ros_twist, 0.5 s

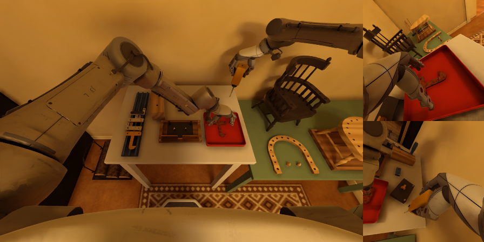R 739 -291 223, 4 -2 -100, 43 90 0, 36, tips 14 23 134, 25 75 136, 7 75 135, -11 76 131. L 553 -213 42, 1 -4 -100, -11 99 -4, 103, tips 9 9 133, 25 -111 135, 7 -109 136, -11 -44 71. Base. Head 0 55. Camera 130 -3 680, 57 0 -82, 0 -100 0

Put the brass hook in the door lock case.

right_twist: {linear: {x: 0.000, y: 0.000, z: 0.000}, angular: {x: 0.00, y: 0.00, z: 0.00}}
right_gripper: {position: 0.021}
right_thumb: {thumb_x: 0.000, thumb_y: 0.000, thumb_z: 0.000}
right_index: {index_x: 0.000, index_y: 0.000, index_z: 0.000}
right_middle: {middle_x: 0.000, middle_y: 0.000, middle_z: 0.000}
right_ring: {ring_x: 0.000, ring_y: 0.000, ring_z: 0.000}
left_twist: {linear: {x: -0.004, y: 0.044, z: 0.051}, angular: {x: 0.00, y: 0.00, z: -0.01}}
left_gripper: {position: 0.093}
left_thumb: {thumb_x: 0.002, thumb_y: -0.013, thumb_z: 0.000}
left_index: {index_x: 0.001, index_y: 0.010, index_z: 0.001}
left_middle: {middle_x: -0.001, middle_y: 0.014, middle_z: 0.000}
left_ring: {ring_x: 0.000, ring_y: 0.000, ring_z: 0.000}
cmd_vel: {linear: {x: 0.000, y: 0.000}, angular: {z: 0.000}}
head: {pan: 0.00, tilt: 0.00}
